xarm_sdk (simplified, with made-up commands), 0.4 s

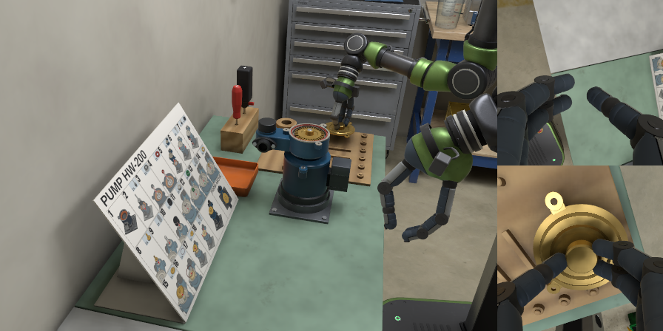R 393 -368 55, 0 0 -100, -50 -87 0, 23, tips 0 -21 145, 12 20 146, -12 19 146. L 399 456 293, 34 25 -91, 87 -45 20, 13, tips 0 15 145, 12 -14 147, -12 -15 147. Base. Camera 590 1042 740, 5 -85 -52, -100 -7 2
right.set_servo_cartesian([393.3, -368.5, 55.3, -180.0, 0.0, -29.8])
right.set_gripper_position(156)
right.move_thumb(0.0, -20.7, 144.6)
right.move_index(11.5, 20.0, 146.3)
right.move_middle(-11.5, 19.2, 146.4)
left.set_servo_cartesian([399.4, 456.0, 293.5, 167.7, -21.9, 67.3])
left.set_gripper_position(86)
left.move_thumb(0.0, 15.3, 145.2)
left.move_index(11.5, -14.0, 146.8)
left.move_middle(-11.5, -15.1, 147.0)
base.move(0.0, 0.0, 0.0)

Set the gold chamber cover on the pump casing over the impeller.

right.set_servo_cartesian([417.2, -298.7, 124.1, -180.0, 0.1, -29.8])
right.set_gripper_position(58)
right.move_thumb(0.0, -9.6, 140.4)
right.move_index(11.5, 11.0, 144.0)
right.move_middle(-11.5, 10.1, 142.8)
left.set_servo_cartesian([399.4, 456.4, 293.2, 167.7, -21.9, 67.3])
left.set_gripper_position(83)
left.move_thumb(0.0, 14.6, 144.4)
left.move_index(11.5, -14.2, 146.9)
left.move_middle(-11.5, -15.5, 146.9)
base.move(0.0, 0.1, 0.0)
